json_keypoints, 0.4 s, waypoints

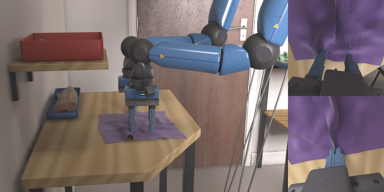R 496 -114 14, 0 0 -100, 100 0 0, 2. L 491 107 31, 0 0 -100, -100 7 0, 46. Base. Camera 614 1100 402, -13 -96 -27, -99 13 0
{"right": {"points": [495.9, -114.0, 133.6, 485.1, -114.0, 13.6, 507.4, -113.9, 13.7]}, "left": {"points": [490.2, 106.9, 150.6, 457.8, 109.6, 30.5, 523.5, 105.0, 30.8]}, "base": [0.0, 0.0, 0.000]}

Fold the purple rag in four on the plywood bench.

{"right": {"points": [495.6, -114.2, 131.7, 485.6, -114.5, 11.7, 505.6, -114.5, 11.7]}, "left": {"points": [491.1, 107.6, 150.0, 458.6, 109.5, 29.9, 524.2, 105.0, 30.1]}, "base": [0.0, 0.2, 0.000]}
